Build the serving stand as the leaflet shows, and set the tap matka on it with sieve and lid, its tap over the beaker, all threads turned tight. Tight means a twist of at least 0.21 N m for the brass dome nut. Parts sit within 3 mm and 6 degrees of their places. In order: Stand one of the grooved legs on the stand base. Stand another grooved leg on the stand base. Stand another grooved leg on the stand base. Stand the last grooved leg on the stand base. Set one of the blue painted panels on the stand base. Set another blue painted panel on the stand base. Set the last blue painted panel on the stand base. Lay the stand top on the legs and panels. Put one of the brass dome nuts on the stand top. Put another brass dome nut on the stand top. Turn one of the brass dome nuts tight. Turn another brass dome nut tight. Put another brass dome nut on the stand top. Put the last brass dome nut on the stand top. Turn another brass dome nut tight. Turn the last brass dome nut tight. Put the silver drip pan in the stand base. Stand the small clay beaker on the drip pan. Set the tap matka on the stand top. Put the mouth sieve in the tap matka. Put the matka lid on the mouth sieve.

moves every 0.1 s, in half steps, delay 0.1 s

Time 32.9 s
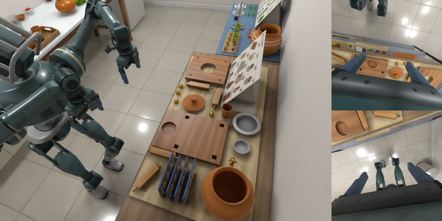C550 R414656372499600500461500408110e358614323 L445662445501600500540500592110e406607508

hold
R500494500 L500494500
R500480500e500482500 L500480500e500482500
R500466500e500464500 L500466500e500464500
R500460500e500456500 L500460500e500456500
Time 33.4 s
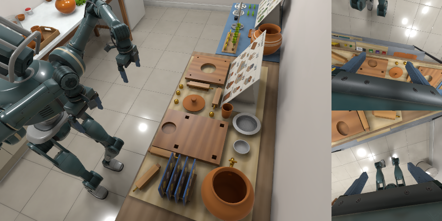C550 R414653372499600500461500408110e358612323 L446658445501600499540500592110e405606508

R500466500e500464498 L500466500e502462500
R500480500e500478498 L500480500e502478500
hold
hold
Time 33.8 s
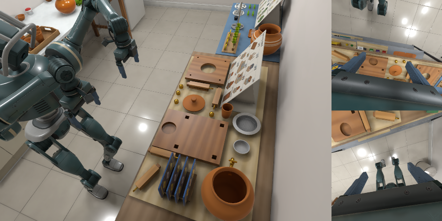C550 R414647372499600500460499408110e359605323 L445652445501600500540500592110e406598508

hold
hold
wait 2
L501498504500498500500
L502496511500494498500
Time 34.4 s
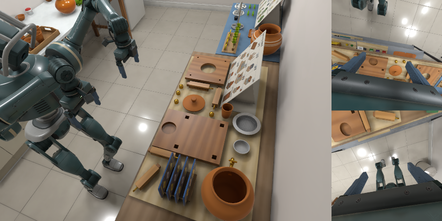C550 R414647372499600500460500408110e359605323 L446652445501600500539500592110e406598509

L503494517500490498500
L504492523498486498500
L506490530498482498500e480498519
L505488536498478498500e476496520
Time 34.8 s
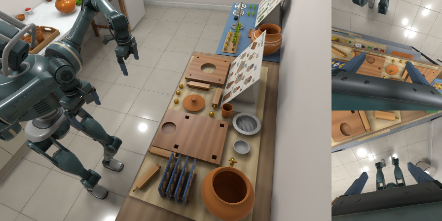C550 R414647372499600500460500408110e359605323 L446651449502600499532500595110e404599511

L504486540498474498500e475498526
L505486546496472497500e474502530
L504486552496468497500e471506535
L501486555496464497500e468510537
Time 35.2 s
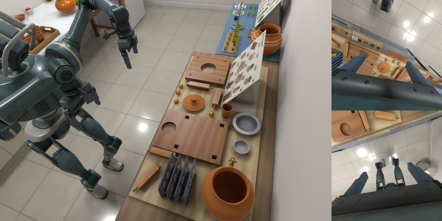C550 R414647372499600500461500408110e358605323 L447648458504600497512502599110e399599517

L499488557494462497500e466512538
L497492558492462498500e464516540
L494494560492460500500e463520542
L492498560489458502500e465526542
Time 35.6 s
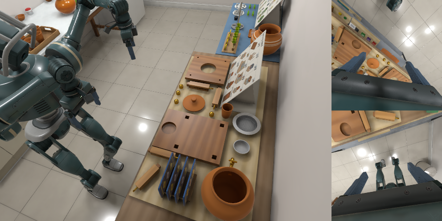C550 R414647372499600500460500408110e359605323 L447646471507600493484508598110e391601525

L491502557487456504500e465532542
L487508555487456506500e468538541
L484512550486458508500e470542539
L484518542486460509500
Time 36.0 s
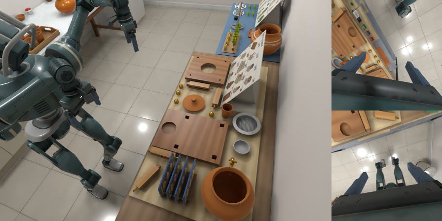C550 R414647372499600500460500408110e359605323 L444647483507599486453516587110e384609534

L485522536484460511500
L486526528483460513500e484554531
L486528518485462513500e491556527
L486530508485466515500e498558522
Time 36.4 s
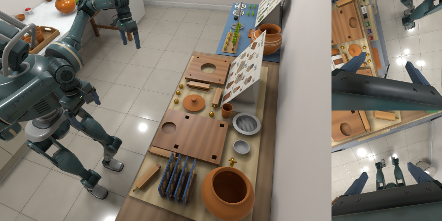C550 R414647372499600500461500408110e358605323 L441652490504597475428520566110e379620542

L488530498484470517500e505558517
L490530490486472518500e512558512
L491528482488476518500e519558508
L491526474490478518500e524552503
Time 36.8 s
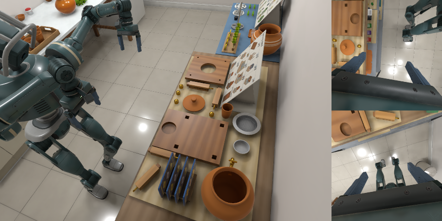C550 R414647372499600500461500408110e358605323 L439659489499593464413517546110e380632546

L492522468492480519500e531550498
L493518462496482520500e536542493
L494514458499486518500e541532490
L494510456501488515500e541526488
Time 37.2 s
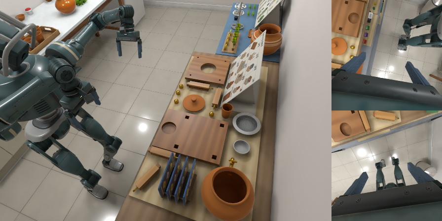C550 R414647372499600500460500408110e358605323 L437663482491591459405505532110e386643546

L494504456504488513500
L492502458508488512500e543516480
Re500496500 L492500458510488510500e541504477
Re500498502 L492496460511490508500e539494477
